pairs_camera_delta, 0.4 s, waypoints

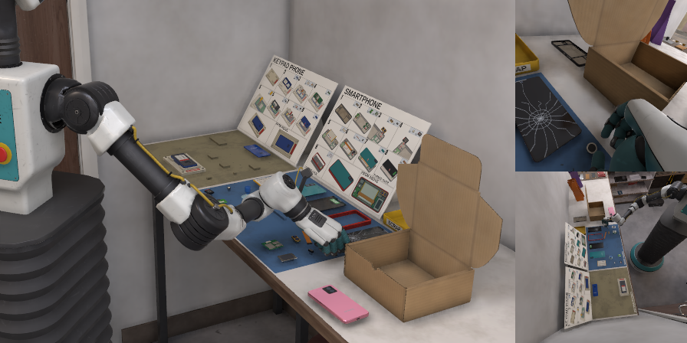R 190 200 2003, 22 75 62, 84 17 -52, 9, tips 18 30 106, 18 64 108, 6 43 74, -10 40 66, -21 39 59. Base. Camera 956, 1 -93 -38

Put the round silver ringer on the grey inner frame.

position x=+6 y=+14 z=+14 rotation rx=-0.7 ry=-1.4 rz=+2.8 thumb thumb_x=+0 thumb_y=-1 thumb_z=-1 index index_x=+0 index_y=+0 index_z=+0 middle middle_x=+0 middle_y=+0 middle_z=+0 ring ring_x=-1 ring_y=+0 ring_z=+0 little little_x=+0 little_y=+0 little_z=-1 | base forward=+0 left=+0 turn_left=+0.0
